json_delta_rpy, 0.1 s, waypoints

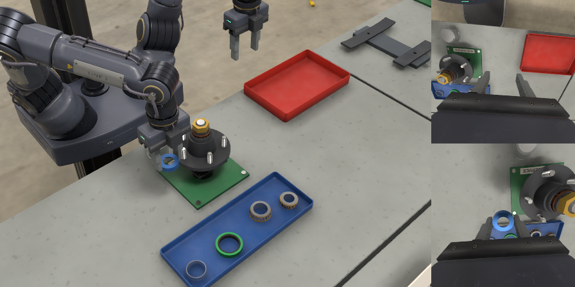R 495 -83 165, 0 0 -100, -1 100 0, 46. L 393 248 269, 0 0 -100, 0 100 0, 58. Base. Camera 1170 -499 994, -55 45 -70, 64 76 -1

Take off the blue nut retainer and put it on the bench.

{"right": {"position": {"x": 6.4, "y": -22.7, "z": -43.7}, "rotation": {"roll": 0.0, "pitch": 0.1, "yaw": -0.5}, "grip": 0.33}, "left": {"position": {"x": -0.2, "y": 0.6, "z": -0.2}, "rotation": {"roll": 0.0, "pitch": -0.2, "yaw": 0.1}}, "base": {"forward": -0.2, "left": 0.5, "turn_left": 0.0}}
